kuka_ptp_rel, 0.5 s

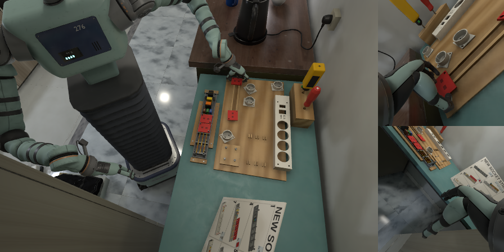R joints 34 28 -38 101 75 -82 12, 438 -49 109, 0 0 -100, 47 88 0, 81, tips 13 -10 103, 18 89 104, 3 90 105. L joints -47 58 10 109 32 -53 90, 171 589 20, 0 -2 -100, -58 -81 1, 36, tips 13 -6 94, 13 -72 95, 5 -37 62. Torso joints 370. Base. Camera 769 163 819, -50 12 -86, 38 92 -9

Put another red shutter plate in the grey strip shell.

L: PTP_REL {A1 0.46, A2 -0.41, A3 -0.47, A4 -0.54, A5 -0.51, A6 0.31, A7 -0.20}
L: GRIP(30.7)
L: SET_thumb({thumb_x 0.1, thumb_y -3.6, thumb_z -1.8})
L: SET_index({index_x 0.0, index_y 3.0, index_z -2.1})
L: SET_middle({middle_x 0.0, middle_y 1.0, middle_z -0.1})
